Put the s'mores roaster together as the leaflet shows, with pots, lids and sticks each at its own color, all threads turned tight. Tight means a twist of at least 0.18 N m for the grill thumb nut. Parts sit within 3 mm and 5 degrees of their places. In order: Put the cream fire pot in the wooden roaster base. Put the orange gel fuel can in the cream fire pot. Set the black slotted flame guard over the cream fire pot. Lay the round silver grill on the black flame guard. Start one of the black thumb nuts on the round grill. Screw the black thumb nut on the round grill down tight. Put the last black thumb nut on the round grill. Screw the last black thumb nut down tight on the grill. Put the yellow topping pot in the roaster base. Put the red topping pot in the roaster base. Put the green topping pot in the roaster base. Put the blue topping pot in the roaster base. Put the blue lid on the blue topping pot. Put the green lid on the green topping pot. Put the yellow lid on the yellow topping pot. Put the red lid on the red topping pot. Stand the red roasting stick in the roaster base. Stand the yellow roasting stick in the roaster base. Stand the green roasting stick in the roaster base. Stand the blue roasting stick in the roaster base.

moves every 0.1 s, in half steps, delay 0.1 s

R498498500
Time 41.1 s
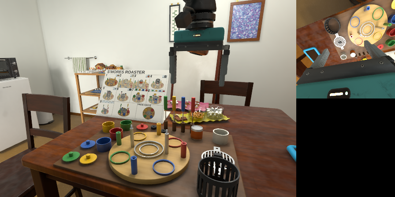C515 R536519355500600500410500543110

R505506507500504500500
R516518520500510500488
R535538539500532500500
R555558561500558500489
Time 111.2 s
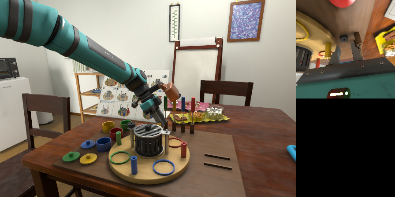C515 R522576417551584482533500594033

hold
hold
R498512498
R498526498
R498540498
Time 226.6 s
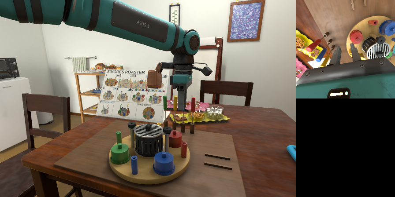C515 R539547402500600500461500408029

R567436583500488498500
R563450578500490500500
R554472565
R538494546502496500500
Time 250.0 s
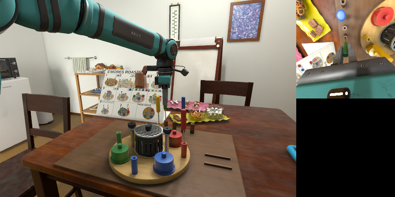C515 R524554427500600500481500402015

R498494500
R498476500500500500494
R498452500
R496422500
R494400497
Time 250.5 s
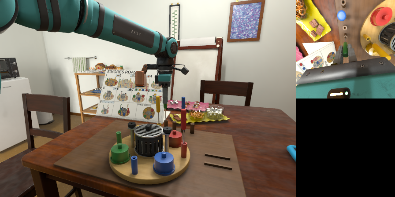C515 R524551428500600500481500402015

R489394493
R479402484
R453420462
R425438439
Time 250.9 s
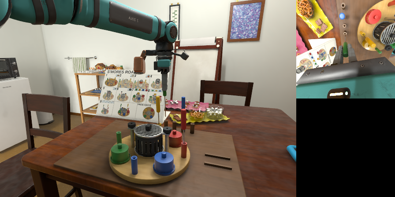C515 R523536427500600500481500402015

R401454418
R388466409
R384476407
R384480407
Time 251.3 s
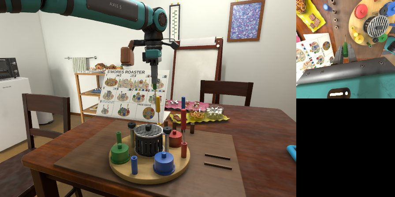C515 R507527414500600500481500402015

R384482407
R384482407
R386490409
R394500414
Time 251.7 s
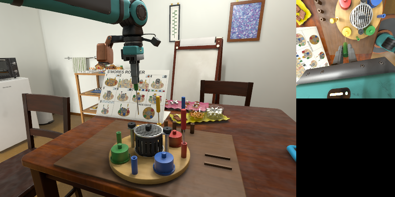C515 R489525399500600500481500402015

R418516432
R446526455
R472524475
hold
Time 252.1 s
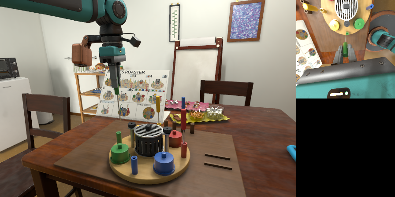C515 R477527390500600500481500402015

R494504495
hold
hold
R502512498500500502500
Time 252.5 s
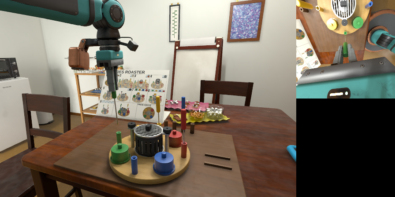C515 R475529388500600500481500402015

R504526496500500504500
R506538497501500506500
R506542497
R504538496
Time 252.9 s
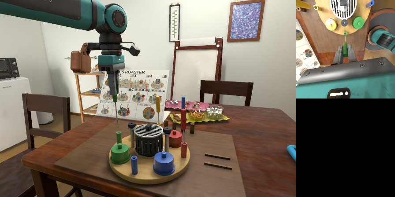C515 R476533388498600500481500402015

R502536498500500502500
R500540498
R498548500
R498552500
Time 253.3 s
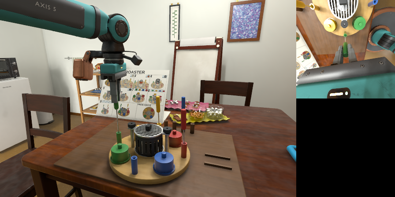C515 R477541388496600500481499402015

R498550498
R498542498
R498530498
hold
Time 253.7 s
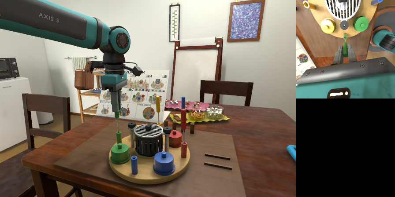C515 R476548388496600500481499402015

hold
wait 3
R500500498
hold
R500502498
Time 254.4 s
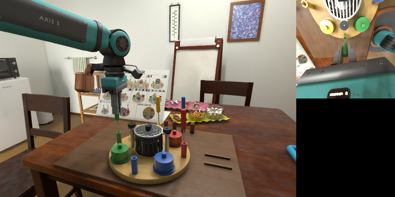C515 R476549388496600500481499402015

hold
hold
R500502498500500498511
hold
hold
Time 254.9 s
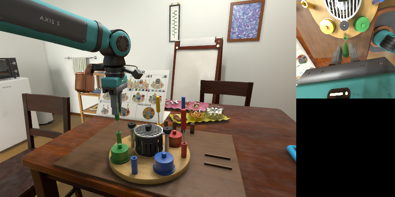C515 R477550388497600500481500402026

hold
R498484500
R498464500
R500440500
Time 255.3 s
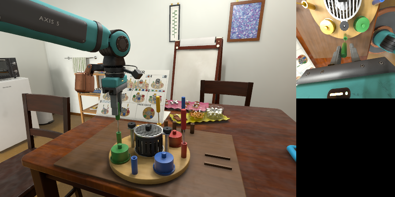C515 R477549388497600500481500402026

R504420500
R525420510
R558432527
R592454545500500500504
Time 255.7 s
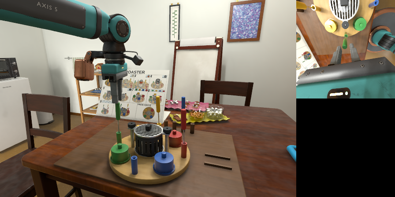C515 R480536390497600500481500402026

R617474557
R629488562500500498500
R633496565
R634500567500500496500
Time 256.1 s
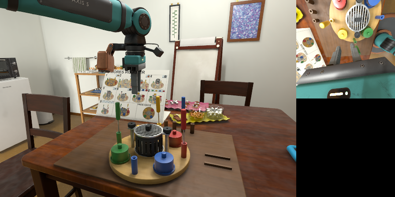C515 R497533398497600500481500402030

R634500567
R634500567500500496500
R634500567
R633506565500500496500
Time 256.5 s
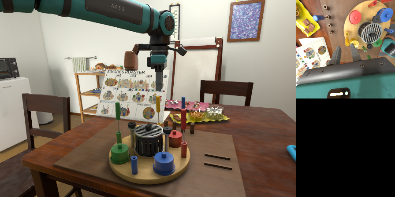C515 R518533409498600500481500402030

R631514562
R609524554500500496500
R579534539
R544532522
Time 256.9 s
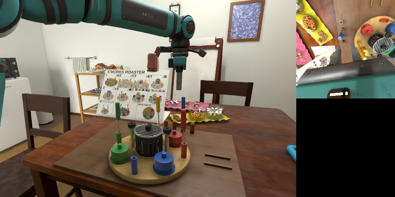C515 R539536419499600500481500402030

R519520510
hold
hold
R498498500
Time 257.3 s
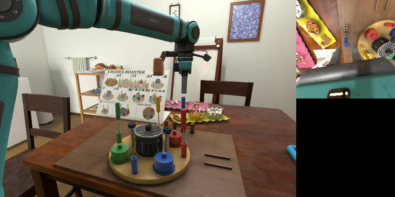C515 R543540421500600500481500402030

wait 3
R496496500
hold
hold
R496510498
R496526498
R496548498
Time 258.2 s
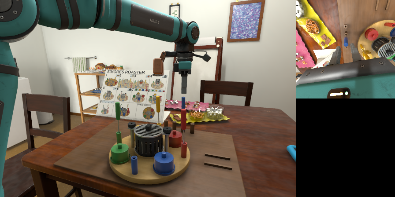C515 R543540421500600500481500402030

R496564498
R498564500
R498556500
R498534500
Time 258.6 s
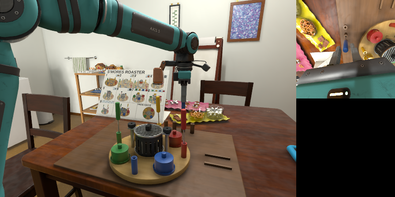C515 R543550421500600500481500402030

hold
R496504498
hold
R498498498500500500480
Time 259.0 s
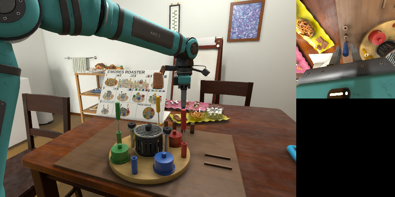C515 R543554421500600500481500402030

R498498500
hold
hold
R498494500
R498478500500500500494
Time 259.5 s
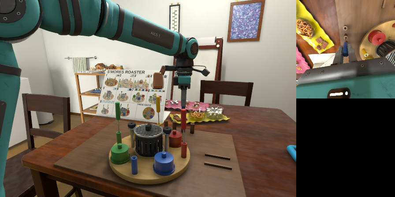C515 R543554421500600500481500402015

R498456500
R496426500
R496404498
R493392493
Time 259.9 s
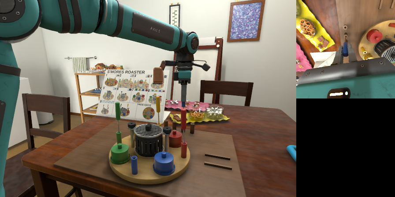C515 R543547421500600500481500402015

R487392485
R471402461
R454416435
R436432410
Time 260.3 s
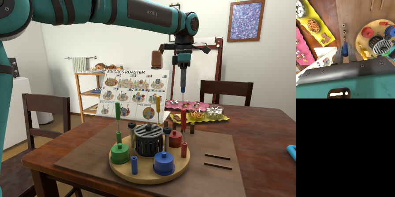C515 R541531418500600500481500402015

R425448397
R422462390
R420472386
R418476386
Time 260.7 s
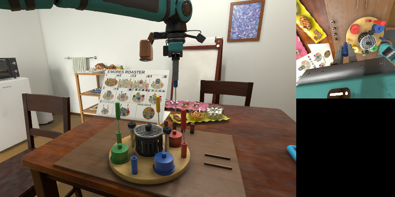C515 R528522399500600501481501402015

R416476386
R418478386
R418478386
R418482386
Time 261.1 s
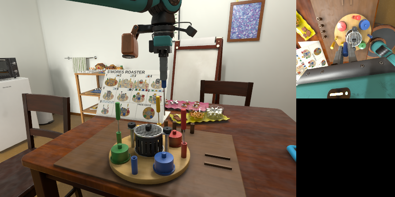C515 R516519383500600501481501402015

R418486384
R418496384
R418506386
R425526395
